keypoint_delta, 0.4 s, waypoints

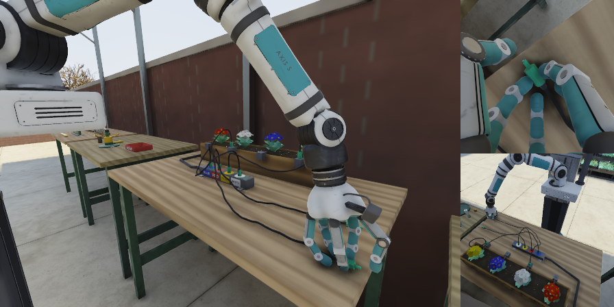R 215 298 364, 17 97 -18, -68 25 69, 59, tips 0 -51 146, 14 -3 149, 19 25 146, -19 25 146, -14 -3 149. Base. Camera 1119, -1 22 97, 100 3 0

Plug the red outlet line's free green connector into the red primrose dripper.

R484506517519476480542494457t500508500i494501497m496495500r504495500l505500497 B500500500
